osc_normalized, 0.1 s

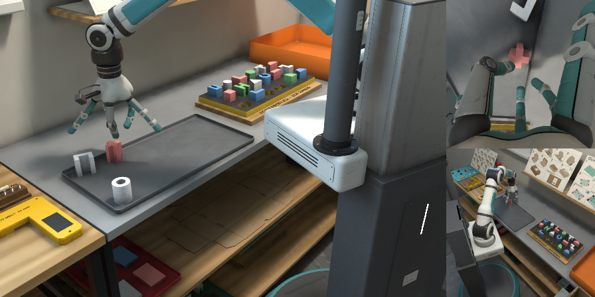R 435 498 868, 0 -1 -100, 88 -48 1, 44, tips 0 -30 147, 111 -36 130, 17 24 147, -17 24 146, -113 -37 129. Base. Camera -677 764 1410, 78 -41 -48, -47 -88 -2

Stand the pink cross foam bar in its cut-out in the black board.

[-0.019, 0.038, -0.007, 0.003, -0.001, 0.011, 0.45, 0.000, 0.000, 0.000, 0.000, 0.000, 0.000, 0.000, 0.000, 0.000, 0.000, 0.000, 0.000, 0.000, 0.000, 0.000, 0.000, 0.000, 0.000]
